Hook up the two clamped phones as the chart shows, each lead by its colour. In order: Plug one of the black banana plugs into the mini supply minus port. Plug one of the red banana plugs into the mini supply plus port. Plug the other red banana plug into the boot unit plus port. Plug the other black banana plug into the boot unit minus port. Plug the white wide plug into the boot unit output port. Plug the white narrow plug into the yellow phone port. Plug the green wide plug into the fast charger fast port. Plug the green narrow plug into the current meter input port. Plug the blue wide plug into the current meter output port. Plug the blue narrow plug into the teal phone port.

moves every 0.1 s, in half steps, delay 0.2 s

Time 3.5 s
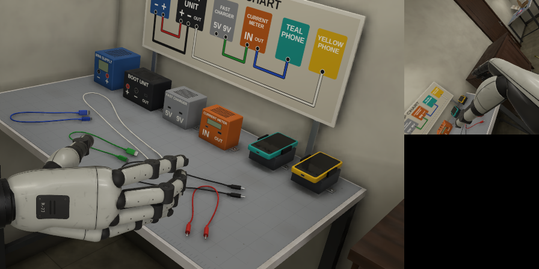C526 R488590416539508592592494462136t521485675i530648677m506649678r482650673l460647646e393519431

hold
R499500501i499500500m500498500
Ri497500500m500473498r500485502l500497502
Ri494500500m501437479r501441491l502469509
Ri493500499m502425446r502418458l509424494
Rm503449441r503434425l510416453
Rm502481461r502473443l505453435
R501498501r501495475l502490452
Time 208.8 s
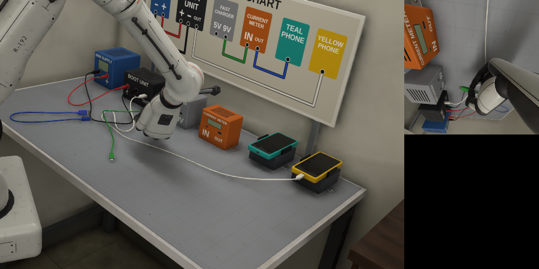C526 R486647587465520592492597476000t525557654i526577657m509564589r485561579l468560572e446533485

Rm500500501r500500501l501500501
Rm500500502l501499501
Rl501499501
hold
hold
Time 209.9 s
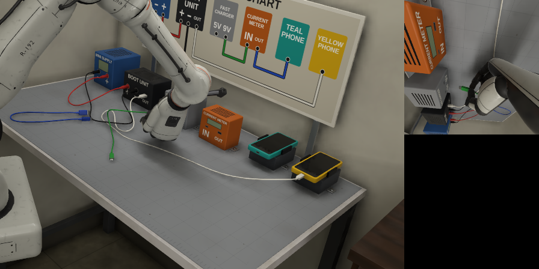C526 R491651593462521590493596475000t525556655i526577657m509564591r486561581l469559573e452540491

R511502508t501505498i501495497
R507500504501500499500t501504498m500500499
Ri501496497
R500498500m500500501l500500501
Ri500496498r500500501l500499501
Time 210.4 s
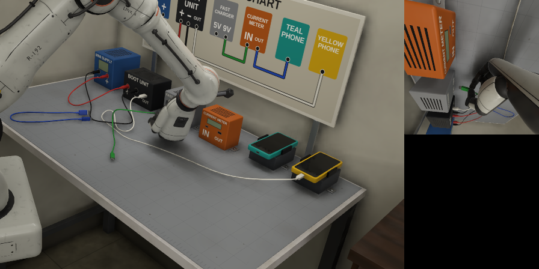C526 R495652597461521590494597475000t525556655i526577657m509564589r486561580l469559572e454543493

hold
hold
hold
hold
hold
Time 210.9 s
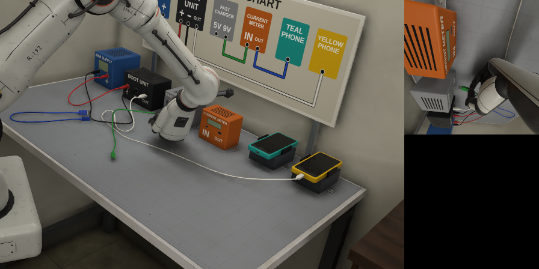C526 R495652597462521590494597475000t525557655i526577657m509564590r486561581l469559573e454543493

hold
hold
hold
hold
R504498501
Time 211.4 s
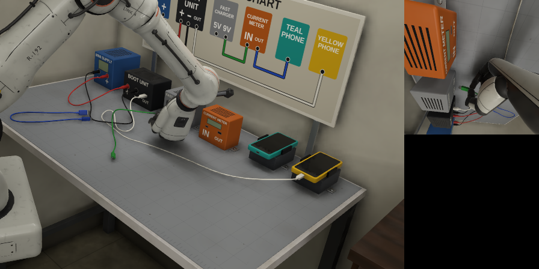C526 R495652597462521590494597475000t525557655i526577657m509564590r486561581l469559573e454543493

R507498507
R509500508501498501500
R509498508503498500500
R507496507503500500500
R506498506t500503499m500500501l501500501
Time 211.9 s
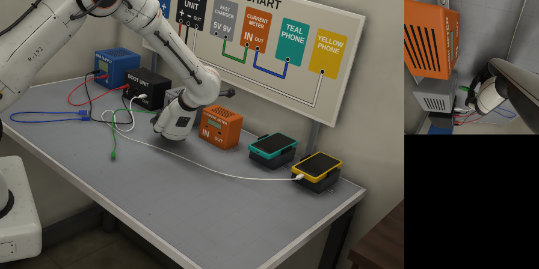C526 R496652599461521590493597475000t525557655i526577657m509564590r486561581l469559573e455544494

R504498504
R504498501
R503498500l501500500
R503498503
R503498503t500504498
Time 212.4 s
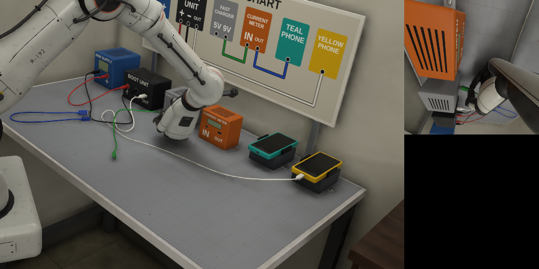C526 R498652601461520590493597476000t525556655i526577657m509564591r486561581l469559574e456546495

R503498503
Ri501496497
R501498501t501505498i501495497m500500499r500500499l500501499
Rt501506497i501494496
Rt501507497i501493496m500500498r499501498
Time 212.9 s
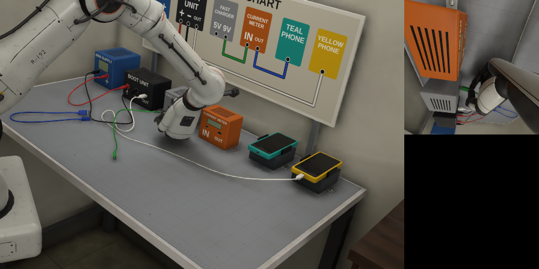C526 R499652601461520590493597476000t524557655i526577657m509564591r486561581l469559574e457547496

Rt502508496i502492495
hold
hold
Rt502512494i502488493m500500501r500499500
Rt503517491i503484490
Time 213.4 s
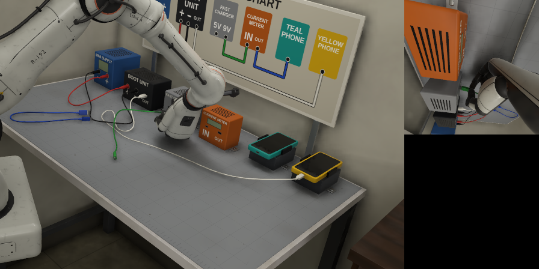C526 R499652601461520590493597476000t525557655i526577657m509564589r485561580l469560573e457547496

R501500501497500500500i503483490
R503500503493500499500t503517490r500501499
R506502506492498497500i502482489m500500499
R506502506493498499500
hold
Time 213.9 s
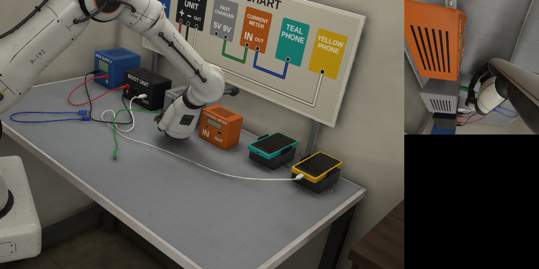C526 R499652601461524589493596472000t525557654i530578658m509564590r485561580l469560573e456547496

R501500504
hold
hold
R500498506500500500500
R500498508499500499500
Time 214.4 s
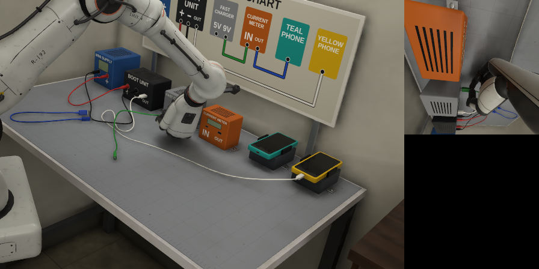C526 R500653602461526588494595469000t523558654i527578658m509564589r486561580l469560573e456547497

R501500510
R503498511500500497500
R504498513
R506500514500498497500
R506498514
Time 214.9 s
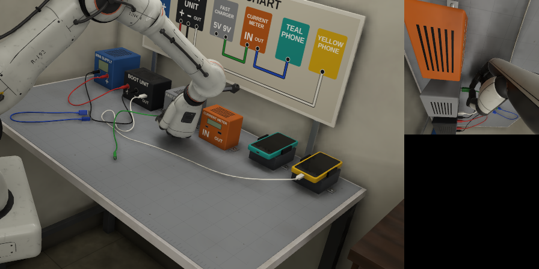C526 R500653602462529588495594467000t522558653i527578658m509564589r486561580l469560573e456547497

R506498514500498497500
R506498514
R503500511
hold
hold
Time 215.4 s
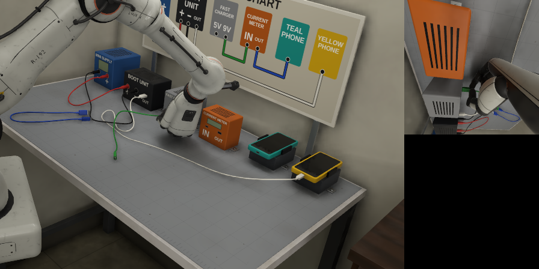C526 R500654603462530587497594466000t522558653i527578658m509564589r486561580l469560573e456548498

Rt504516492
Rt504511495i502486491m500500503r500499502l501499502
Rt503501499i500496495m500498509r500497508l502497507
Rt503492501i500504498m499499510r500498508l501498507
Rt503491502i500505499m499499507r500499505l500499504
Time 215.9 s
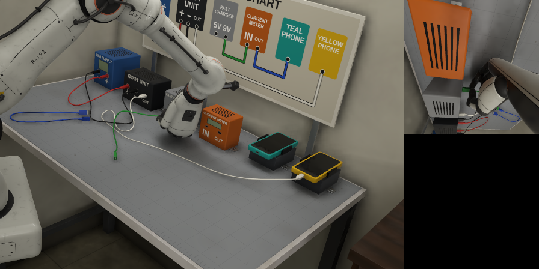C526 R500654603462530587497594466000t522558653i526579658m509563591r486560581l469559574e456548498

Rt500492502i499506500r500500503l500499502
Rt499497501i499505501m500500503r500500503l500500502
Ri499505501m500500503r500500503l501500502
Rm500500503r500500503l501500502
R500504494t500501500m500500503r500499502l501500502
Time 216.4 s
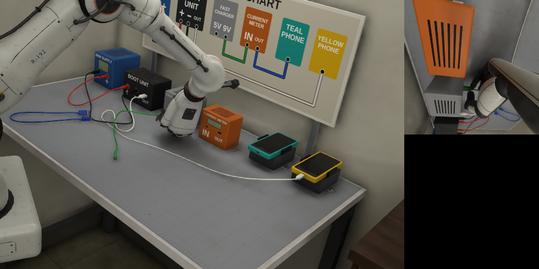C526 R500653604462531587497594465002t524549655i526583656m509561601r486559590l469556581e455548498

R500504489i499504502m500501503r500499502l500500502
R501502479l500499502
R503500472501500501500i499504502r500499501
R501490465
R497478463
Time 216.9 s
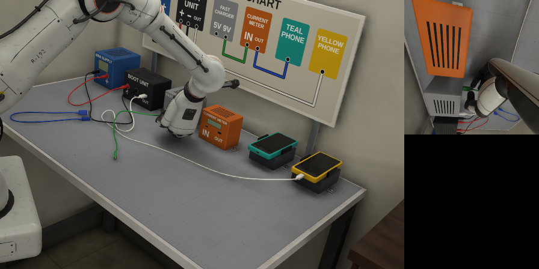C526 R501653602462531587498594466002t524550655i525584657m509562605r486558593l469556585e455546497

R490462462i500500499
R483456463i500497499
R484460470
R489472480i500498499
R494486489
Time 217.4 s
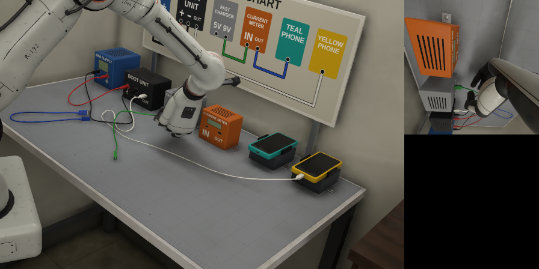C526 R498645593462530588497594466003t524550655i525586657m509562605r486557594l469555585e450538489

hold
hold
R499498499
hold
hold
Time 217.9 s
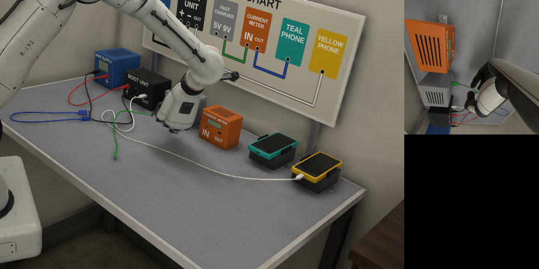C526 R497643591462530587497594466002t524550655i525585656m509562605r486557594l469555585e450537489

R490492490489510500500t501497500i500502500
R479488482476518502500t500497500m499500500
R473484479470522502500t500498500
R474488480470522502500
R474488480469522500500
R474488480467522502500
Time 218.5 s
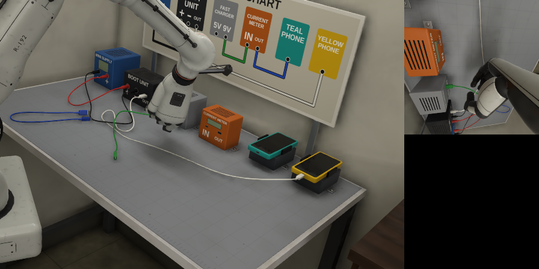C526 R493641587475546585489586450006t524547655i525586657m508562605r486557594l469555585e442532487

R474488480469522503500
R477490480470522502500
R476490482470522502500
R476492482470522502500
R476494482470522502500
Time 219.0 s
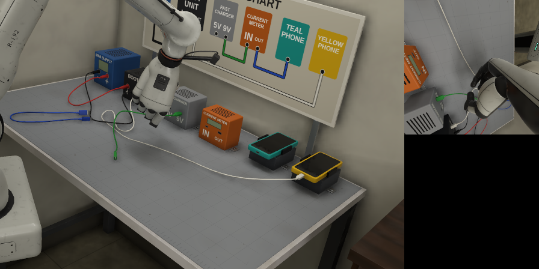C526 R488640581491569572475568431006t524547655i525586657m508562605r486557594l469555585e435529487

R476494482469522503500i501500500
R476494482469522503500
R477496480470522502500
R476498482470522502500
R476498482470522502500
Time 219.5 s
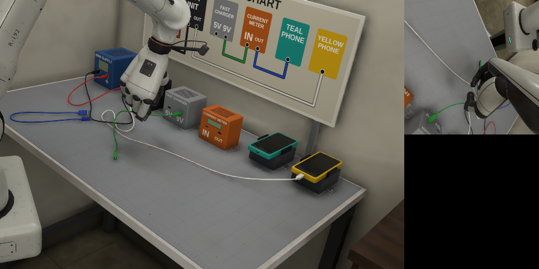C526 R482640576501585553459549423006t524547655i526586657m508562605r486557594l469555585e434531491

R476498482469522500500i499500500m501500500
R477500480467524502500
R476500482469524503500i499500500
R477500480470522502500
R477502480470522502500
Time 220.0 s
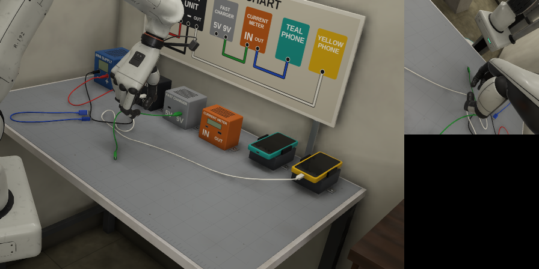C526 R476641570508596526442526423006t524547655i526587657m509562605r486557594l469555585e434535498

R477502480470522502500
R477502480470522502500
R476504482470524502500
R476504482469524503500
R477504480469522503500
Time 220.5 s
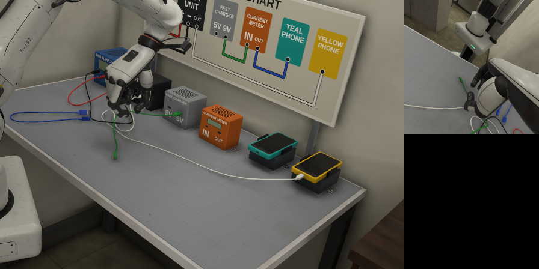C526 R470642563509599494425502434006t524547655i525587657m509562605r486557594l469555585e437544508

R477504480470522502500
R477506480469524500500
R477504480470522502500
R480504480473520502500
R486502486480516500500
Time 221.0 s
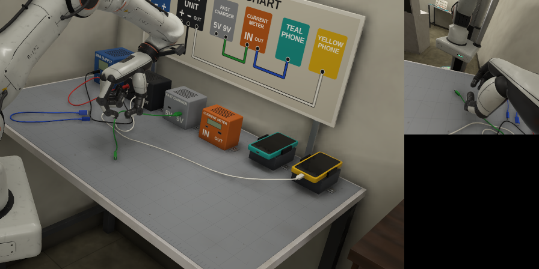C526 R463643557502594465413484453006t524547655i525587657m509562605r486557594l469555585e441553515

R490502490487510501500
R494500494493504501500
hold
hold
R499498496
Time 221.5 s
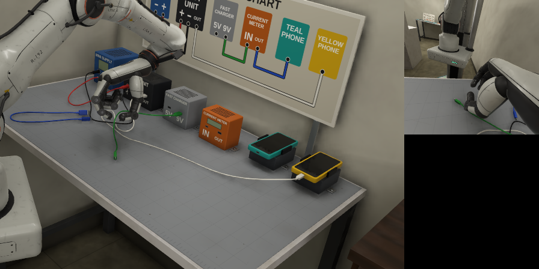C526 R461643554498589455410479462006t524547655i525587657m509562605r486557594l469555585e442556517

hold
R500500497
R499508499e500512500
R499524499e500528500
R499540496e500540500
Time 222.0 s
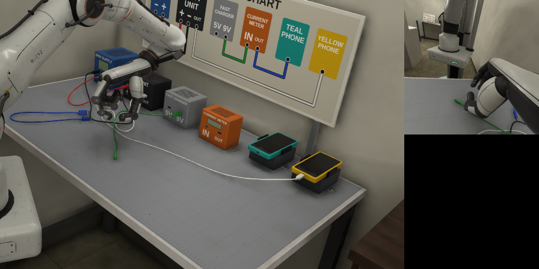C526 R461643554498589455410479462006t524547655i525587657m509562605r486557594l469555585e442556517

R500548497e501546501
R500548497e501546501
R499540499e500542500
R499526499e497536497
R499510499
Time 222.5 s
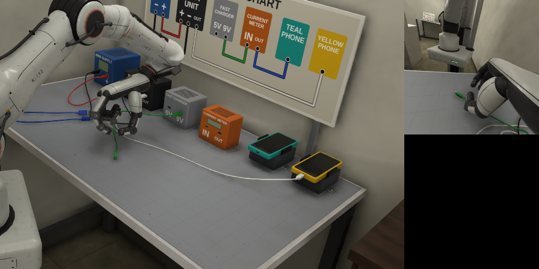C526 R461656554498589455410479462006t524547655i525587657m509562605r486557594l469555585e443569517

hold
hold
hold
R500500497
R501502496
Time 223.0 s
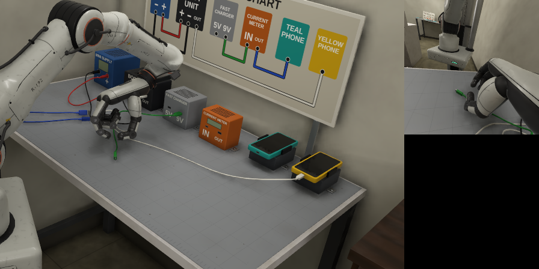C526 R461658554498589455410479462006t524547655i525587657m509562605r486557594l469555585e442571517

R504512490
R510522484
R510526484
R507524487
R504518490
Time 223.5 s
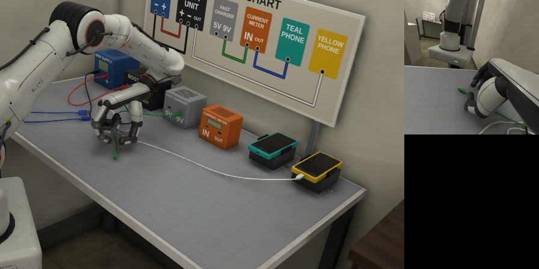C526 R463662553498589455410479462006t524547655i525587657m509562605r486557594l469555585e443572517

R503512494
R501508496
R499506496
R499502496
hold
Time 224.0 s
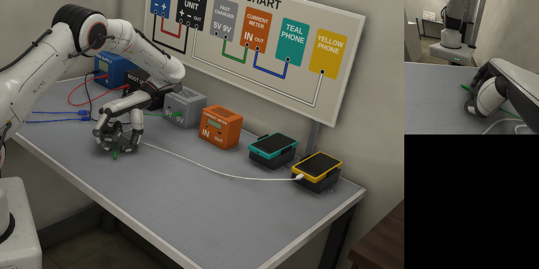C526 R463666551498589455410479462006t524547654i525587657m509562605r486557594l469555585e444573517

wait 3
R499502496
R499504496
hold
R499504496t500499501
hold
R499504496
hold
Rt499498501
hold
hold
R499502493t499504501i500495500
R497502492
Rt500504500i501495500
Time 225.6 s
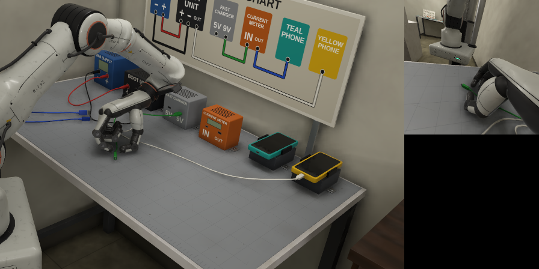C526 R463666551499590456410480462005t525547654i525586657m509562605r486557594l469555585e444572517

R496502493t500499500i500499500
R496504493t500503498i501496498m500500499r500500498l501500498
Rt501509496i502491495m500500495r500500496l501501496
Rt501515494i502486493r500500496
Rm500500495r500500496l501501496
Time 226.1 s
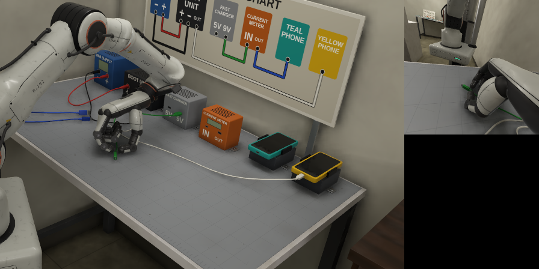C526 R463666550499590455410480462000t525551654i526580656m509562604r486557593l470555584e444572516

Rt500507498i501494498m500500496r500500496l501501496
Rt500503499i500498499m500500496r500501496
Rt500501500i500499500m500500496r500501496l500501497
Rt499500500i500501500m500500496r500501496l500501497
Rt499501500i500500501m500501496
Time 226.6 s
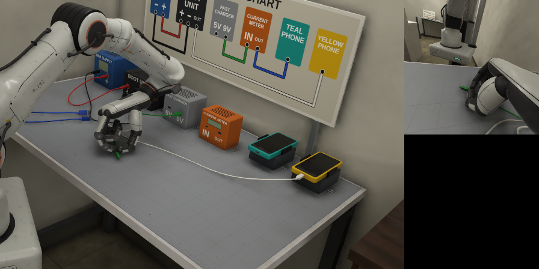C526 R463667550499589455410480462000t525555653i527576655m509562596r486557586l470557577e444572516

Rt499500501m500501500r499502500l501500500
Rt499501500m500500504r499501503l500499503
R497502497t500504499i501496499
Rt500507497i501494497m499500500r500500499l501500500
Ri501493496m500500496r500501496l501501497
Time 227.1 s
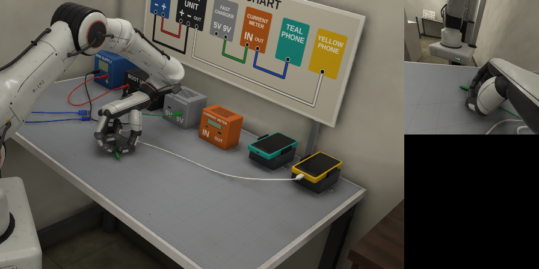C526 R463667550499589455410480462000t525555654i526577656m509563594r486559584l470558576e444572516

Rt500508497
Rm500501496r500501497l500501497
Rm500501497r500501497l500501498
R499500496r500502498
R499496496
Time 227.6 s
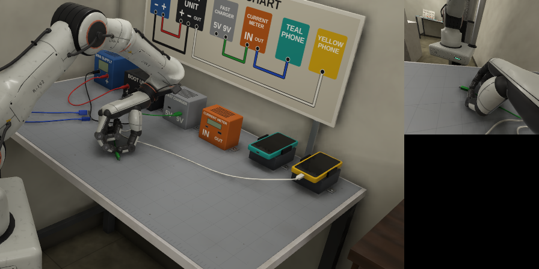C526 R463667550499590455410480462000t525555654i526576656m509563592r486560582l469558574e444572516

R497480497
R497462497t500507497i501494497m500500499r499500499l500500499
R499456499t500504498i501496498
R500462497
R500478497t500505498l501500500
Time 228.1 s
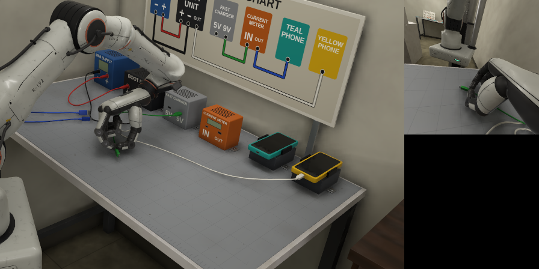C526 R463661550498590456410479462000t525556654i526576656m509564589r486561580l469559572e443569515

Ri501495498
hold
Rt500503498i500497498m500500501l501500501
Rt500504498i500496498r500500501
Rm500500502
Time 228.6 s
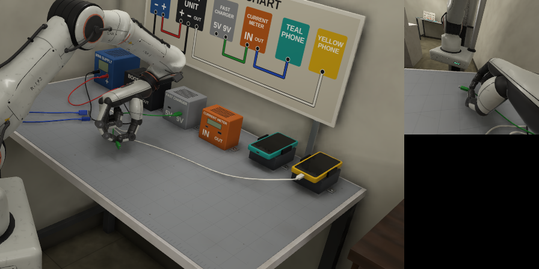C526 R463658550498589455410479462000t525556655i527576657m509564589r485561579l469559572e443568514

Rr500500501l501499501
hold
hold
hold
hold
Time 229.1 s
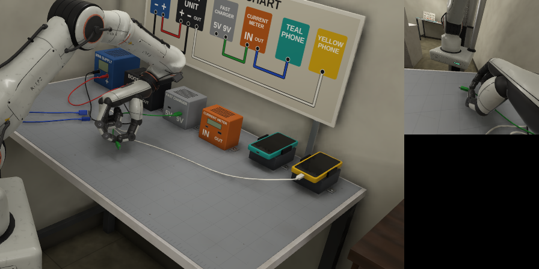C526 R463658550498589455410479462000t524556654i526576657m509563591r485561581l469558573e443569514

R507476501513488499500
R514456506525478497500
R516450507530476498500
R517458506528476500500m500500499r500500499l500501500
R517460506530476498500
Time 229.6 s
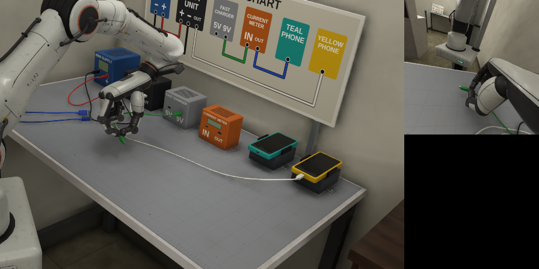C526 R466651552504595469415487449000t524556654i526576657m509564591r485561581l469558573e439561510

R516462504528476497500
R517464503528476497500m500500501l501500500
R518468501527476498500
R520472500527476498500
R518478501528476497500
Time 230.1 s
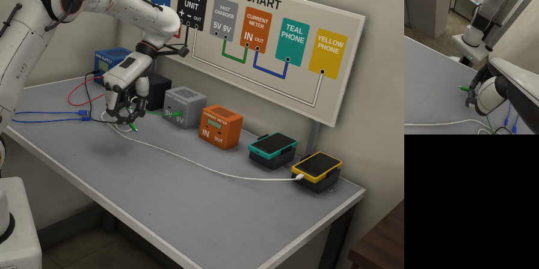C526 R471642555510599498430505429000t524556654i526576657m510563591r486560580l469559573e433550499

R518482501528476497500
R520484500530476498500t501505498i501495497m500500499
R523488500530476498500t501506498i501494497r500501499
R524490498530476498500t501507497l500500499
R524494498528476497500i502493496
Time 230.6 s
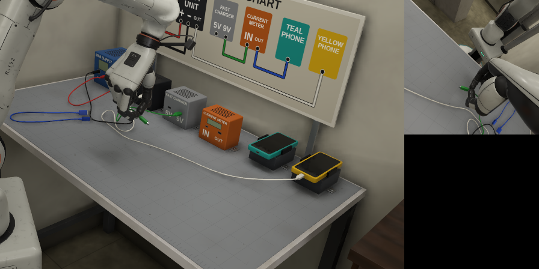C526 R477638558509596527448528419000t525556655i526576657m510563590r486561580l469559573e428542487

R524496498528476497500t501508496i502492496m500501499
R524498498528476497500
R527500498530476498500i501492495
R527502498530476498500
R527504498528476497500
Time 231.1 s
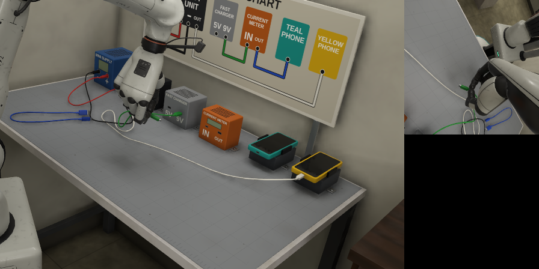C526 R484637560502585553467551420000t525556655i527576657m510564589r486561580l468559572e425537477

R527508498528476497500
R528510500528476497500
R530510501528476500500
R531512503530476498500
R530514501528476497500
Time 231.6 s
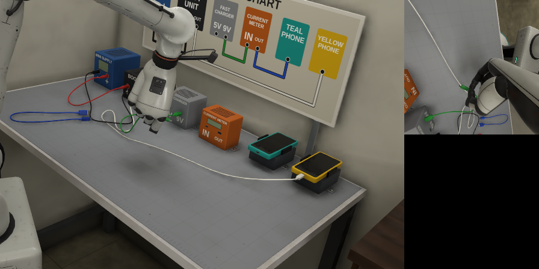C526 R491639562488567573486572432000t525556655i527576657m510564589r486561580l468559572e427536472

R531514503528476497500
R533514504530476498500
R533516504530476498500
R533518507528478497500
R533518510527480498500
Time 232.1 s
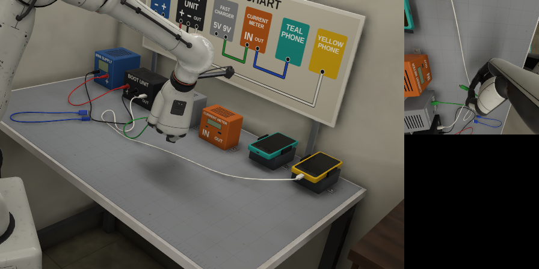C526 R499642564471546584502588452000t525556655i527576657m510564589r486561580l468559572e435539472

R531520511523484500500
R527522513518486499500
R521524513513490499500
R516520513508496500500
R510514510
